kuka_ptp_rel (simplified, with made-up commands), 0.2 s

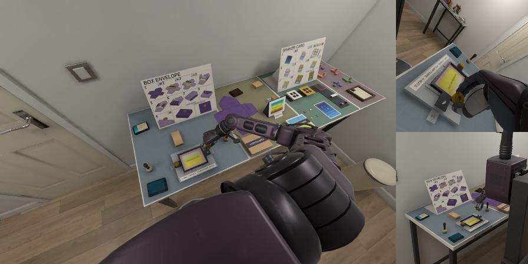R joints 8 60 -36 98 97 -51 -77, 361 -233 84, 6 6 -100, 17 98 7, 18, tips 13 22 105, 20 53 105, 6 52 105, -9 36 47, -18 35 43. Torso joints 865. Base. Head -29 57. Camera 111 -37 712, 47 -26 -84, -48 -88 0

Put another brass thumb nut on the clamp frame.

PTP_REL {A1 2.81, A2 -2.41, A3 -2.15, A4 -3.42, A5 -1.31, A6 -4.94, A7 -4.11}
GRIP(3.2)
